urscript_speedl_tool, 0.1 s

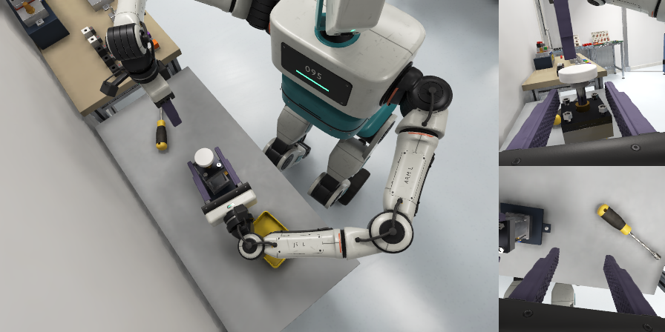R -281 752 466, 0 100 0, -61 0 80, 67. L -187 802 345, -48 0 88, 88 0 48, 68. Base. Camera 961, -8 92 37, 100 9 0

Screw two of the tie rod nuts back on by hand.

speedl(in_tool([0.000, 0.000, 0.000, 0.00, 0.00, 0.00]), a=5) # right
rq_move(122) # right
speedl(in_tool([0.005, 0.021, -0.004, 0.00, 0.00, 0.00]), a=5) # left
rq_move(120) # left
set_base([0.000, 0.000, 0.00])
